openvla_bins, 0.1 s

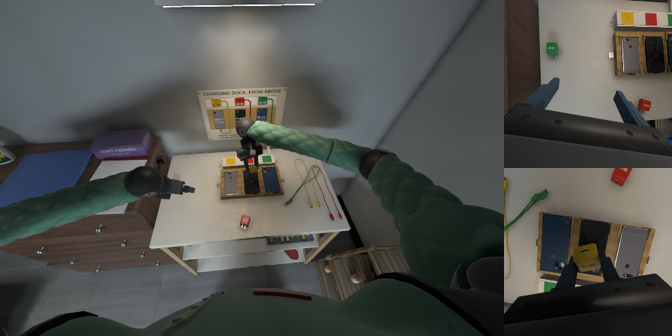R 0 2 882, 11 81 58, -89 34 -29, 38. L -290 80 723, 7 20 98, 99 13 -10, 102. Base. Head -6 50. Camera 1611, 0 -64 -77

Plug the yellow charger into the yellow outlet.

124 124 130 121 145 146 64 128 128 128 128 128 128 236 128 128 128 128 128
